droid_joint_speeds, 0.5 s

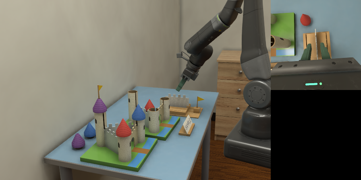R joints 11 19 111 28 24 134, 471 -93 130, 49 10 -87, 20 -98 0, 26. Torso joints 374. Base. Camera -134 1216 566, 53 -79 -30, -84 -55 -3

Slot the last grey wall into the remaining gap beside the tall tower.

[0.02, 0.28, -0.02, 0.39, -0.21, -0.43, 0.79, 0.000, 0.000, 0.000, 0.000]
